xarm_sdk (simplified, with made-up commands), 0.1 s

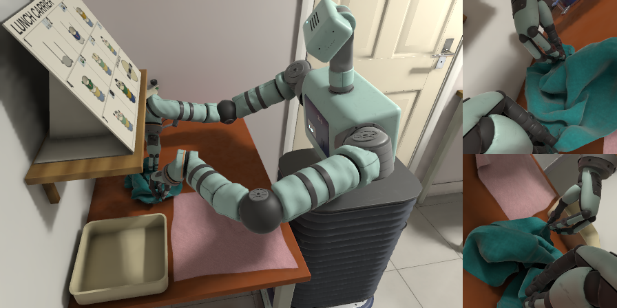R 634 -128 45, 16 0 -99, 5 100 1, 0, tips 12 36 105, 18 46 105, 3 45 105. L 613 19 46, 14 0 -99, -75 66 -10, 0, tips 12 -30 105, 18 -41 105, 3 -42 105. Base. Camera 527 788 753, -14 -79 -59, -99 17 1
right.set_servo_cartesian([634.3, -127.8, 45.0, 179.5, 9.0, 176.9])
right.set_gripper_position(0)
right.move_thumb(11.8, 35.8, 105.3)
right.move_index(18.1, 46.1, 105.4)
right.move_middle(3.3, 45.1, 105.2)
left.set_servo_cartesian([612.6, 18.7, 45.5, -174.0, 5.2, -130.8])
left.set_gripper_position(0)
left.move_thumb(12.3, -29.7, 105.0)
left.move_index(17.7, -41.2, 105.2)
left.move_middle(3.4, -41.6, 105.2)
base.move(0.0, 0.0, 0.0)

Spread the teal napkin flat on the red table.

right.set_servo_cartesian([632.6, -128.1, 50.4, 179.5, 10.4, 176.9])
right.move_thumb(12.9, 44.0, 102.8)
right.move_index(17.9, 42.2, 103.8)
right.move_middle(3.5, 42.5, 104.1)
left.set_servo_cartesian([612.0, 19.2, 51.1, -172.9, 6.2, -130.7])
left.move_thumb(12.7, -38.5, 102.5)
left.move_index(17.2, -36.8, 103.5)
left.move_middle(3.6, -39.1, 104.0)
base.move(-0.1, 0.0, 0.0)
